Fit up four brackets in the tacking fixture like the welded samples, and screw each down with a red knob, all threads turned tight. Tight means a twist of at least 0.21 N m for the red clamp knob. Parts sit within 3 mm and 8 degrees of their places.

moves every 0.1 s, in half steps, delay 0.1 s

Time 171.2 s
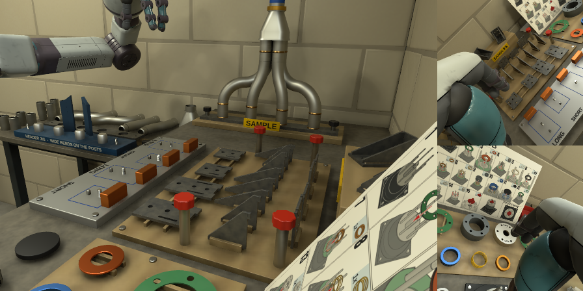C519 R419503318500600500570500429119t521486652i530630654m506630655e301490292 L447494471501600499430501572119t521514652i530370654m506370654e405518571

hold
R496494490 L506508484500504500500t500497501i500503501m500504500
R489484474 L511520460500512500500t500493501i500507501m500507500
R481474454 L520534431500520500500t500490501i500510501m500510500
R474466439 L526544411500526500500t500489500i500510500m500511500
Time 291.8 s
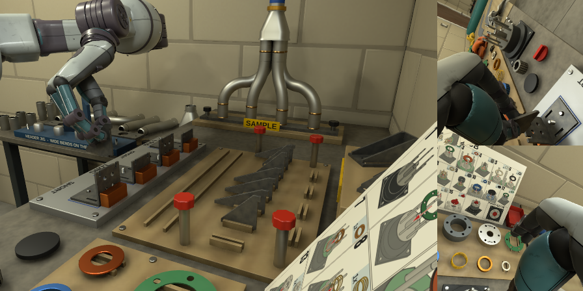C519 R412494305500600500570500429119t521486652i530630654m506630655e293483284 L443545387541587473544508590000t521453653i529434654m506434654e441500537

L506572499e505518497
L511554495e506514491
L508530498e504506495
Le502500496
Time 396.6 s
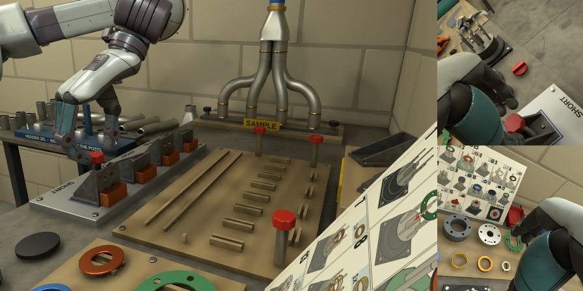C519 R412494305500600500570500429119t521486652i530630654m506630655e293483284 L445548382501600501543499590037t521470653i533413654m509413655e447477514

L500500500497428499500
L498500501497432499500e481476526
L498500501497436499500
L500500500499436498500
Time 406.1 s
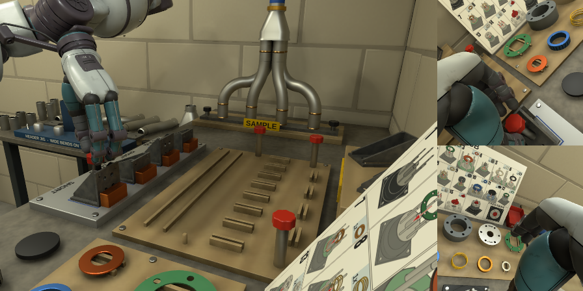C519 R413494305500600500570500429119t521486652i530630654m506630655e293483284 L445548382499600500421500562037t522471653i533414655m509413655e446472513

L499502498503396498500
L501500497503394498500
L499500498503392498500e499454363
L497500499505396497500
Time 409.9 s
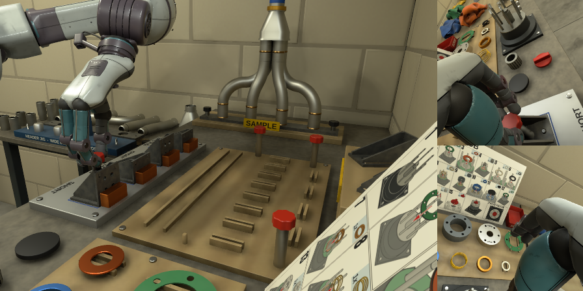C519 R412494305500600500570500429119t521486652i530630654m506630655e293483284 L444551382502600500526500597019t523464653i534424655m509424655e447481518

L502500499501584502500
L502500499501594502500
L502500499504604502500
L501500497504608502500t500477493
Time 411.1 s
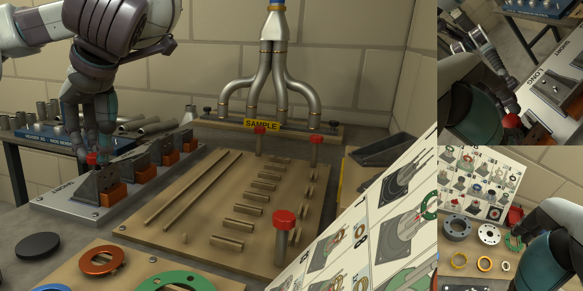C519 R412494305500600500570500429119t521486652i530630654m506630655e293483284 L444551382500600498567499426019t522463653i534424655m509424655e456480468

L499498498502522499500
L499498498
hold
L499498498502500499500t499485496i498508498m500508497
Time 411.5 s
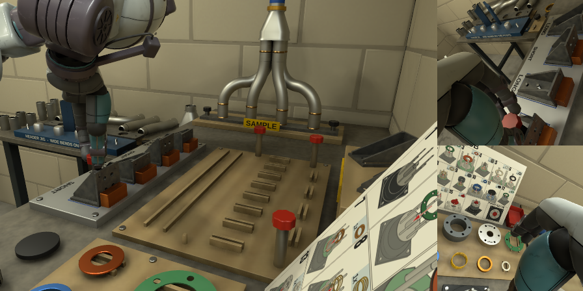C519 R412494305500600500570500429119t521486652i530630654m506630655e293483284 L444551382500600499545499411019t523463653i534424655m509424655e455479464

L499496498t500496499i500502499m500502499
L499492498500496500500t500501500i500499500m500499500
L499486498500482500500
L500484500500460500500t500501500
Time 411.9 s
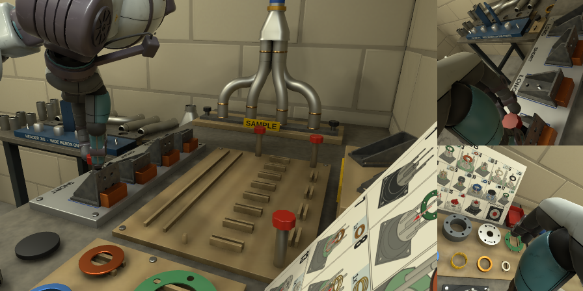C519 R412494305500600500570500429119t521486652i530630654m506630655e293483284 L444551382500600500546500411022t523465653i534422655m509422655e455478463

L500490500499428498500t500501500i500500499m500500499
L503498501499404498500t500504500i500497500m500497500
L501500502500394500500t499507500i500490500m500491500
L501500502498392501500i499491500
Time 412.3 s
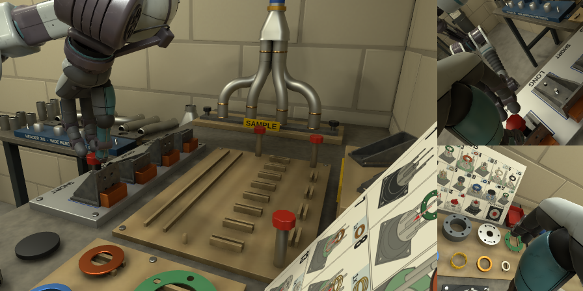C519 R412494305500600500570500429119t521486652i530630654m506630655e293483284 L444548381502600500580498440025t523466653i534421655m509421655e455478469

L501500502498390501500t499502500i499495500
L501500502498390501500
L501500502498390501500i500501500
L498500501496392500500
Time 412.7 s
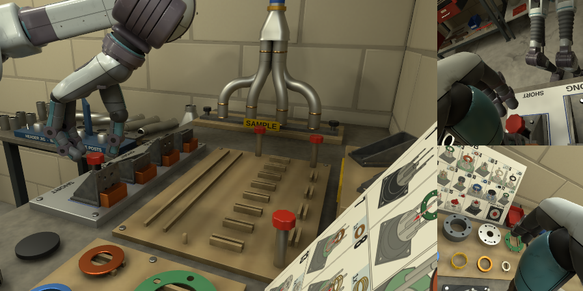C519 R412494305500600500570500429119t521486652i530630654m506630655e293483284 L445549382502600501599498512038t522471653i533413655m509413655e455479487

L499500503496394500500e477512612
L499500503497398499500
L500500500497408499500
L499500498496416498500
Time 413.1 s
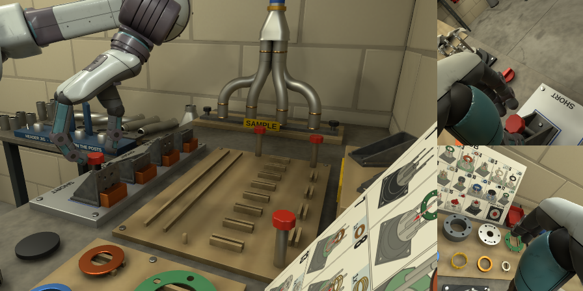C519 R412494305500600500570500429119t521486652i530630654m506630655e293483284 L445548382501600502565498576037t522471653i533413655m509413655e450479508

L497500499497424499500
L498498501497430499500e479482539
L498500501497434499500
L500500500498436497500
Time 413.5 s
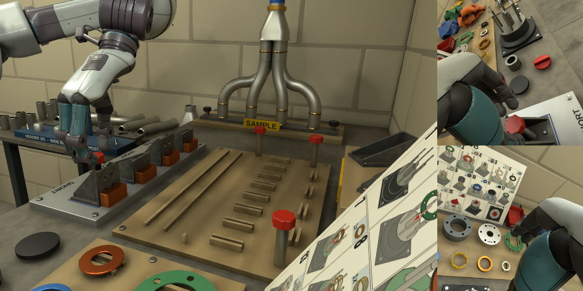C519 R412494305500600500570500429119t521486652i530630654m506630655e293483284 L444548382500600501516499599037t522471653i533413655m509413655e446476518

L500500500498436497500e489472505
L500500500499434498500e495484496
L498502501499434498500e506508487
L500502500501430497500e517524478
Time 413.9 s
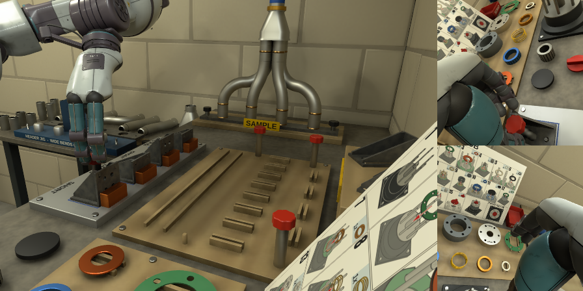C519 R412494305500600500570500429119t521486652i530630654m506630655e293483284 L444548382500600500465500594037t522471653i533413655m509413655e444472519

L500500500501422497500e521512457
L500500500501414497500
L498500497501406497500
L498500497502400496500e510434382
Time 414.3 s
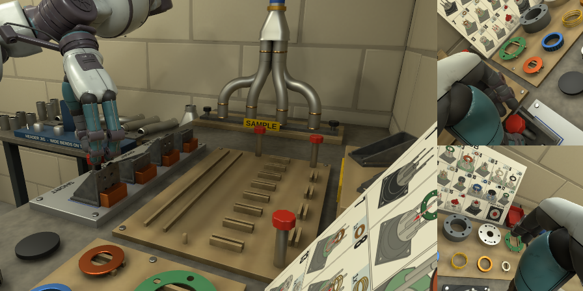C519 R413494305500600500570500429119t521486652i530630654m506630655e293483284 L444548382499600500426499567037t522471653i533413655m509413655e447472512

L499500498502396496500
L502502499503392498500
L502500499503390498500e497452364
L499500498503398498500
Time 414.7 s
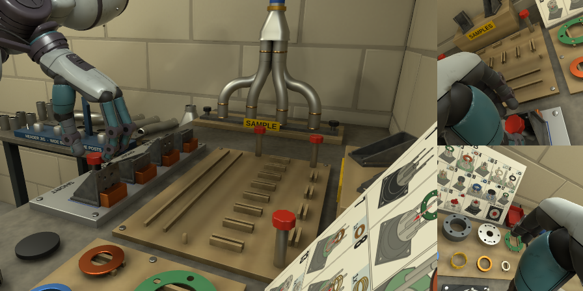C519 R412494305500600500570500429119t521486652i530630654m506630655e293483284 L444549382499600499400499501037t522471653i533413655m509413655e448460489

L497500499503434498500
hold
L499500503504496500500
hold
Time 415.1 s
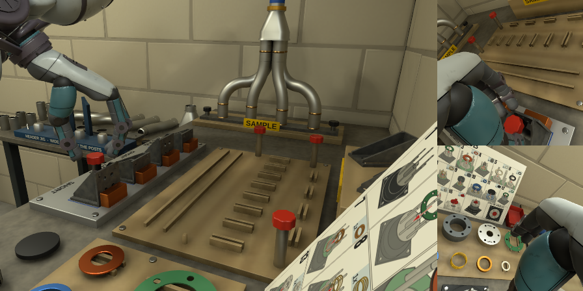C519 R412494304500600500570500429119t521486652i530630654m506630655e293483284 L444548381500600499411500454037t522471653i533413655m509413655e447456473

L500502500t500498500i500502500m500503500
L500510500t500495500i500505500m500506500
L500516500i500505500
L500512500t500496500i500506500m500506500
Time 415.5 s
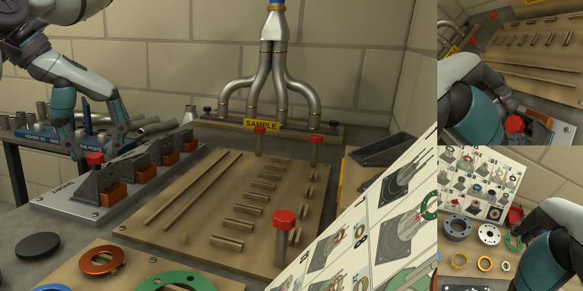C519 R412494305500600500570500429119t521486652i530630654m506630655e293483284 L444549382500600500411500454033t522469653i534416655m509416655e447456472

L500504500t500496500i500506500m500506500
L500500500t499500500i500506500m500506500
Lt500501500i500506500m500501500
Lt500494499i500503499m500503498
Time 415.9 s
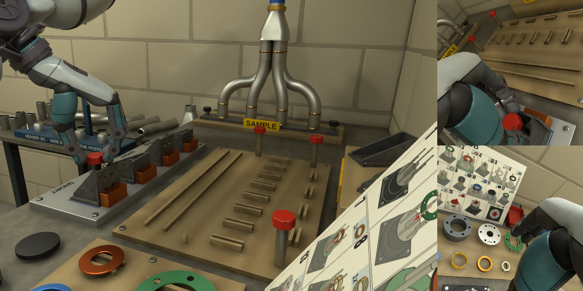C519 R412494305500600500570500429119t521486652i530630654m506630655e293483284 L444551382500600500411500454023t522466653i534423655m509423656e447456472

Lt501484496i499506497m500507496
Lt502476493i498510496m500511495
L500500500500506500500t502475492i498511496m499511495
L500500500500542500500i498512496m499512495e505512544
L500500500498584501500
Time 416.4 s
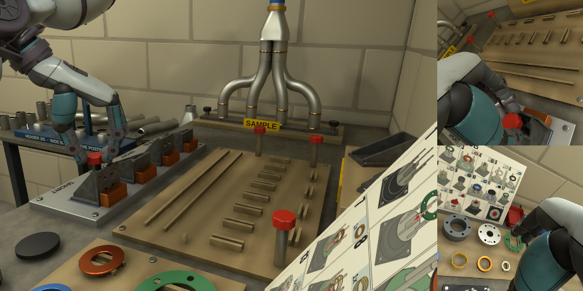C519 R412494305500600500570500429119t521486652i530630654m506630655e293483284 L444551382500600501409500458020t522463653i534423654m509424654e447456472

L501498502498608501500
L501498502498610501500
L500500500498608501500e499562637
L500500500498604501500
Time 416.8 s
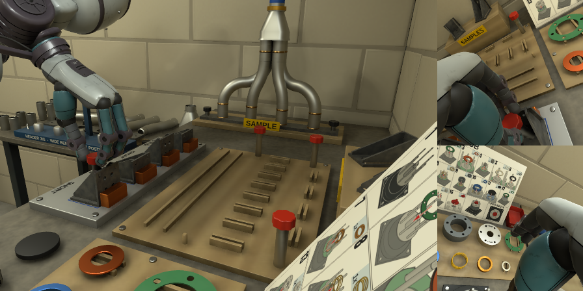C519 R412494305500600500570500429119t521486652i530630654m506630655e293483284 L444551382501600502407500538019t522464653i534424654m509424654e448465499

L501498502498596501500
L501498502498586504500
L500498500498580504500
L500498500498574504500
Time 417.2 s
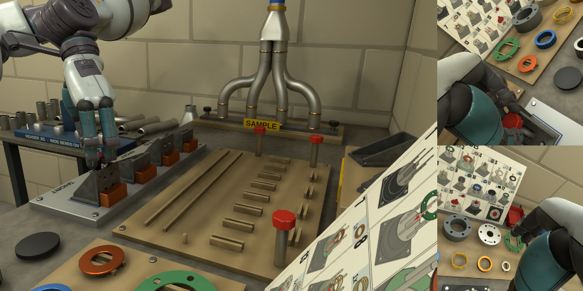C519 R412494305500600500570500429119t521486652i530630654m506630655e293483284 L444551382501600501442500581019t522464653i534424654m509424654e446473514

L500498500499568503500
L500498500499566503500
L500498500499566503500
L502498499499564503500
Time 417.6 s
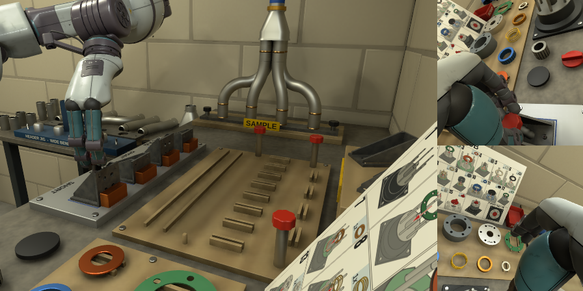C519 R412494305500600500570500429119t521486652i530630654m506630655e293483284 L444551382501600501487500599019t522464653i534424654m509424654e445477520

L500498500501564502500
L500498500501568502500
L500498500501574502500
L500498500501578502500e524520450
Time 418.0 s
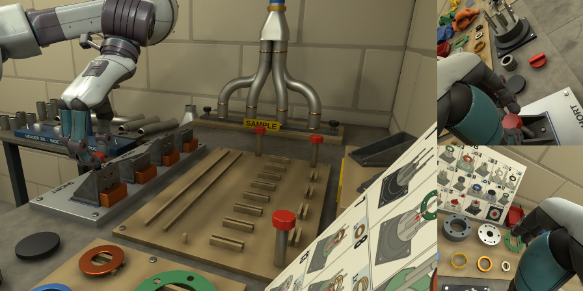C519 R412494305500600500570500429119t521486652i530630654m506630655e293483284 L444551382501600500539500592019t522464653i534423654m509424654e448481516

L500498500501584502500
L500498500503594501500
L500498500503604501500
L500498500503610501500
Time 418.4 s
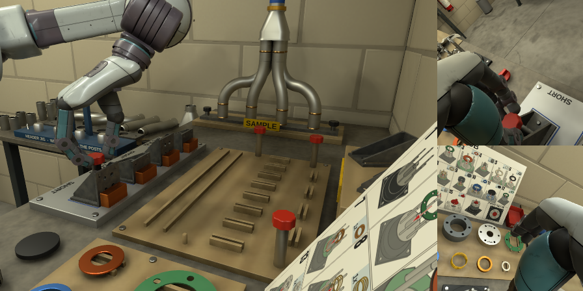C519 R412494305500600500570500429119t521486652i530630654m506630655e293483284 L444551382501600499582499558019t522463653i534423654m509424654e452483506

L500498500503612501500
L500498500504612500500m500511496
L499498498504612500500
L499498498503614498500
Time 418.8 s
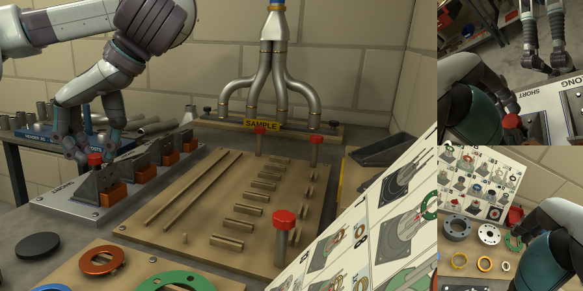C519 R412494305500600500570500429119t521486652i530630654m506630655e293483284 L444551382500600498599500484019t522463653i534423654m509424654e456482484

L500498500503614498500
L500498500503612498500
L500498500503596498500
L500498500502556496500
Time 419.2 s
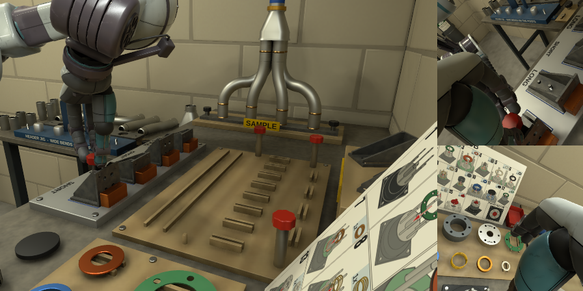C519 R412494305500600500570500429119t521486652i530630654m506630655e293483284 L444551382499600499559500419019t522463653i534423654m509424655e455479467

L500498500502520496500
hold
hold
hold
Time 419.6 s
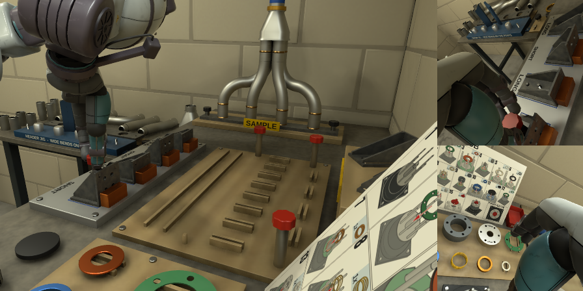C519 R412494305500600500570500429119t521486652i530630654m506630655e293483284 L444551382499600500545500411019t522463653i534423654m509424655e455478463

hold
L500496500
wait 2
L503494501t501485496i499507498m499507497
L503490501500498500500t500498500i500501500m500501500
L500486500500486500500t500501500i500499500m500499500
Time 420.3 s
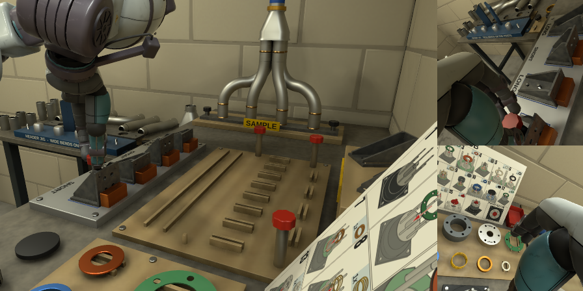C519 R412494305500600500570500429119t521486652i530630654m506630655e293483284 L444551382500600500545500411020t522464653i534423655m509423655e455478463

L500482500501466497500
L501486502501434497500t500501499i500499499m500500499
L503496501499408498500t500501500i500499500m500499500
L503502501498394501500t500504500i500495500m500494500
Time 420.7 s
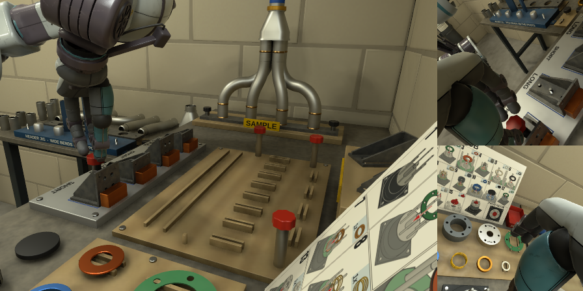C519 R412494305500600500570500429119t521486652i530630654m506630655e293483284 L444548382501600500571499430023t522465653i534422654m509422655e455477466

L501502502498392501500t500507500i500492500m500491500
L501500502498392501500t499505500
L498500501497392499500
L499500503497390499500
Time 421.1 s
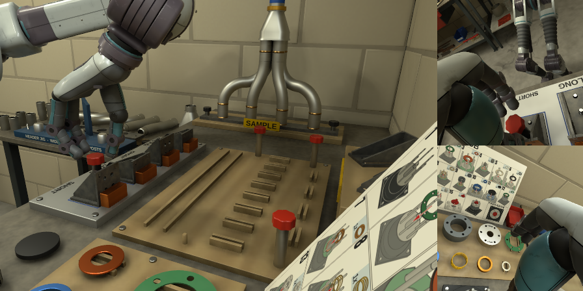C519 R412494305500600500570500429119t521486652i530630654m506630655e293483284 L445548382502600501600498498037t522471653i534414654m509414655e455478481

L501500502496390500500e483514618
L501500502496392500500
L498500501496396500500
L497500499497406499500
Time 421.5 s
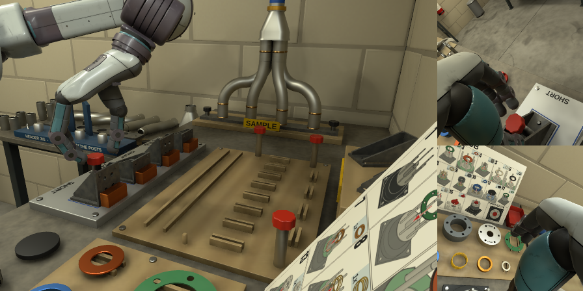C519 R412494305500600500570500429119t521486652i530630654m506630655e293483284 L445548382501600502574498568038t521471653i534413654m509413655e452479503

L497500499497416499500
L500500500497422499500
L500500500496428498500e478484541
L498500501496434498500
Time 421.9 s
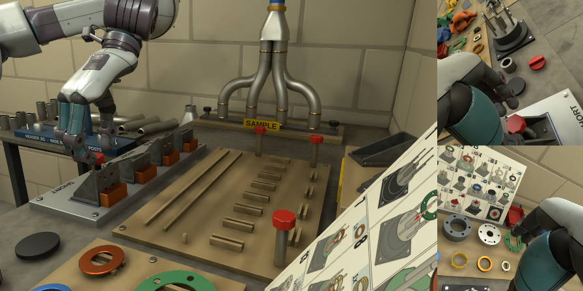C519 R412494305500600500570500429119t521486652i530630654m506630655e293483284 L445548382500600501523499597038t521471653i534413654m509413655e446476516

L498500501496436498500
L498500501499436498500
L497500499501438497500e494474494
L499500498501438497500e504498488
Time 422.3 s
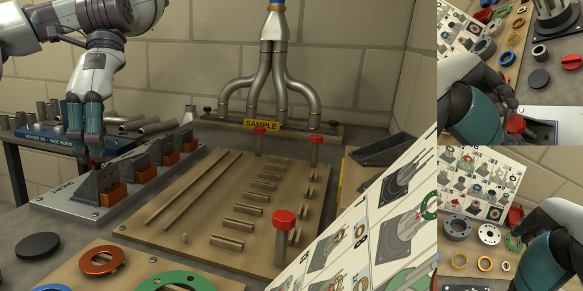C519 R412494305500600500570500429119t521486652i530630654m506630655e293483284 L445548382500600501478499598038t521471653i534413654m509413655e443471520

L499502498499434498500e515524486
L500502500499424498500e520518467
L500502500501416497500
L499500498501408497500e514454415
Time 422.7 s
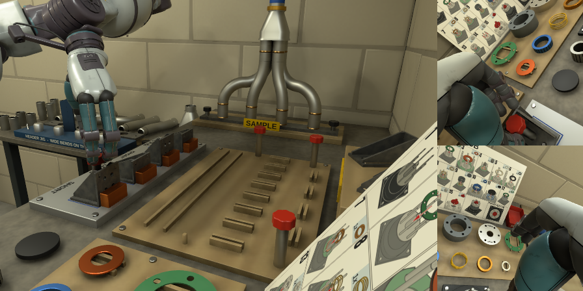C519 R413494305500600500570500429119t521486652i530630654m506630655e293483284 L445548382499600500434500576038t521471653i534413654m509413655e445473517

L498500497502402496500
L499502498502396496500
L499500498502394496500e502440361
L500500500503392498500
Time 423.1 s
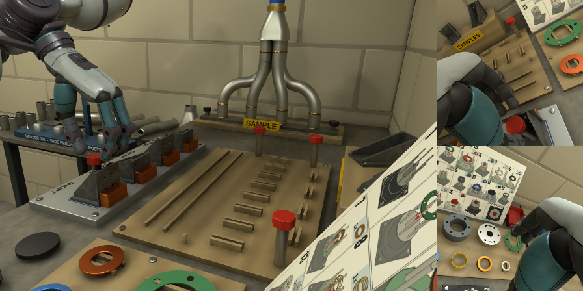C519 R412494305500600500570500429119t521486652i530630654m506630655e293483284 L444548382500600499401500516038t521471653i534413654m509413655e447462497

L499500498503394498500
L499500498503422498500
L497500499503462498500
hold
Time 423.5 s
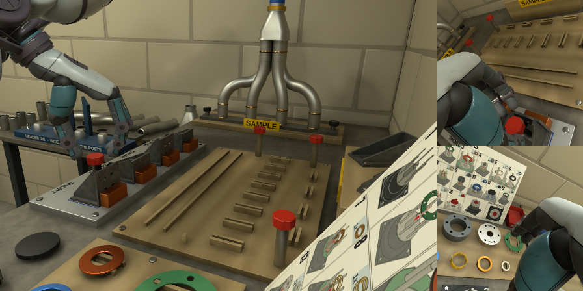C519 R412494304500600500570500429119t521486652i530630654m506630655e293483284 L444548381500600499411500455038t521471653i534413654m509413655e447455474

L499500503
hold
hold
L501502497
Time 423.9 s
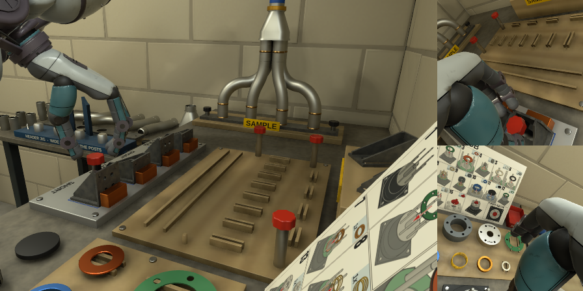C519 R412494305500600500570500429119t521486652i530630654m506630655e293483284 L444548382501600500411500454038t521471653i534413654m509413655e446454472

L499504498
hold
hold
hold
L500508500m500501500
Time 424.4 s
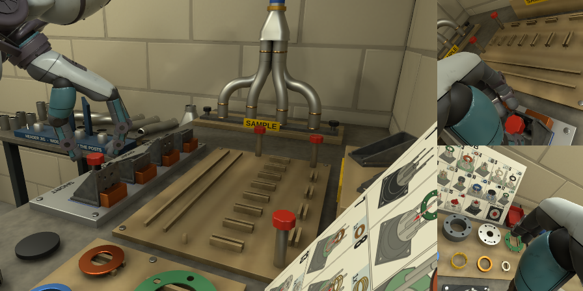C519 R412494305500600500570500429119t521486652i530630654m506630655e293483284 L444549382501600500411501454038t521471653i534413654m509413655e446454472

L500514500t500496501i499503501m500505500e505512497
L500514500t500495501i499504501
Lt500495500i500505500m500505500
Lt500494500i500507500m500505500
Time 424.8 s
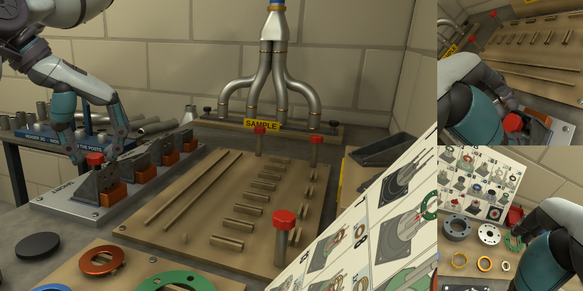C519 R412494305500600500570500429119t521486652i530630654m506630655e293483284 L444551382501600500411501454032t521469654i534416655m509417655e447456472

Lt500495500i500507500m500505500
Lt500500499i500506500m500505500
Lt500498499i500502499m500501499
Lt501489497i499505498m500505498
